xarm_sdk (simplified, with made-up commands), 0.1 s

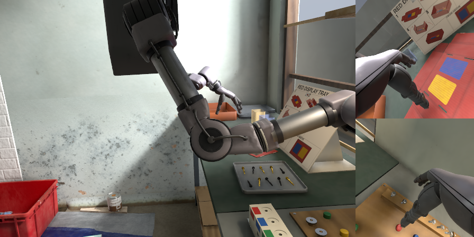R 584 -405 115, 0 2 -100, 100 7 0, 96, tips 15 -12 123, 26 105 124, 5 106 125, -16 106 122, -40 102 103. L 370 407 131, 2 1 -100, -100 3 -2, 96, tips 15 12 123, 26 -105 124, 5 -106 125, -16 -106 122, -40 -102 103. Base. Camera 102 -939 450, 0 97 -25, 100 -2 -5
right.set_servo_cartesian([584.4, -405.1, 114.7, 179.8, -1.3, 94.3])
right.set_gripper_position(850)
right.move_thumb(15.0, -12.0, 123.1)
right.move_index(25.9, 105.4, 124.4)
right.move_middle(5.0, 106.3, 125.3)
right.move_ring(-16.1, 106.2, 121.7)
right.move_little(-39.7, 102.0, 103.2)
left.set_servo_cartesian([369.5, 407.0, 130.7, -178.6, 0.4, -91.8])
left.set_gripper_position(850)
left.move_thumb(15.0, 12.0, 123.1)
left.move_index(25.9, -105.4, 124.4)
left.move_middle(5.0, -106.2, 125.3)
left.move_ring(-16.1, -106.3, 121.7)
left.move_little(-39.7, -102.0, 103.2)
base.move(0.0, 0.0, 0.0)

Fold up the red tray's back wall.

right.set_servo_cartesian([560.6, -360.3, 113.8, 179.9, -4.9, 103.3])
left.set_servo_cartesian([381.1, 430.9, 116.7, -175.5, 1.6, -96.3])
base.move(0.0, 0.1, 0.0)
